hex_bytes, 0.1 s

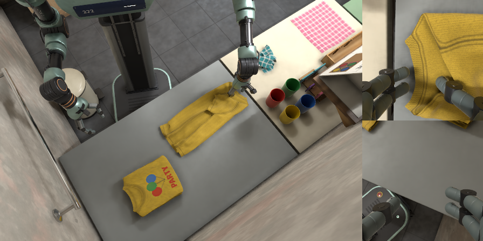R -349 1076 365, 40 88 -24, -50 0 -87, 59, tips 0 -39 145, 12 38 147, -12 38 147. L 277 1168 558, 2 100 1, -80 3 -61, 34, tips 0 26 146, 12 -25 147, -12 -25 147. Base. Camera 1197, 1 94 33, 100 -1 0

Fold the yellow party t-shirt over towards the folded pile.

8008008008008008008698008008008008008008008008007FD7FE823800800800BA9800800800800800800800800800800800800
